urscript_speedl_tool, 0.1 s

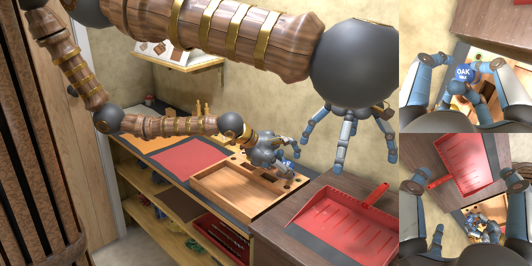R 368 457 766, 0 100 0, -86 0 51, 195, tips 0 -110 179, 109 0 179, 0 109 179, -109 0 179. L 269 645 983, 69 69 20, 22 7 -97, 50, tips 0 30 179, 50 0 179, -1 -40 185, 26 0 114. Base. Camera 1531, -2 46 89, 100 5 0

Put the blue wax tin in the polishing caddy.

speedl(in_tool([0.000, 0.000, 0.000, 0.00, 0.00, 0.00]), a=5) # right
rq_move(0) # right
set_thumb([0.000, 0.000, 0.000]) # right
set_index([0.000, 0.000, 0.000]) # right
set_middle([0.000, 0.000, 0.000]) # right
set_ring([0.000, 0.000, 0.000]) # right
speedl(in_tool([-0.013, 0.003, 0.018, 0.00, 0.00, 0.00]), a=5) # left
rq_move(209) # left
set_thumb([0.000, 0.000, 0.000]) # left
set_index([0.000, 0.000, 0.000]) # left
set_middle([0.000, 0.000, 0.000]) # left
set_ring([0.000, 0.000, 0.000]) # left
set_base([0.000, 0.000, 0.00])
